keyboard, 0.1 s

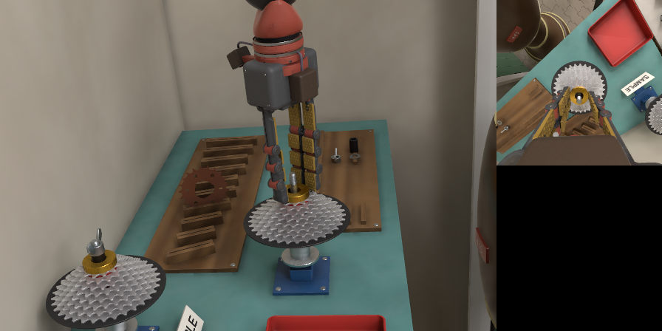R 12 424 826, 0 100 0, -71 0 -71, 39. Base. Camera 577, -5 43 90, 99 12 0

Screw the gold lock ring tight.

> e12 x38
